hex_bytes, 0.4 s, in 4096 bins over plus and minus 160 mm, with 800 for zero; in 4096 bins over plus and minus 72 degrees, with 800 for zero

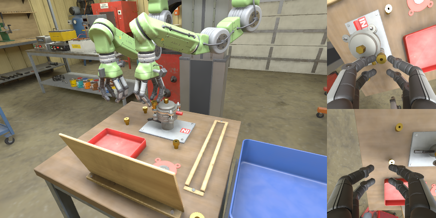R -220 305 698, 0 100 0, 89 0 -45, 32, tips 18 -24 146, 18 24 147, -18 24 146, -18 -24 146. L -65 295 633, 0 100 0, -74 0 -68, 25, tips 19 21 147, 18 -20 147, -18 -20 146, -18 20 147. Base. Camera 1251, -3 47 88, 100 5 0

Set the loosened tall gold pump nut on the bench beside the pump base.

800800800800800800BE880080080080080080080080080080080080083D75F8008027FCCDCCE1800800800800800800800800800800800800800800800
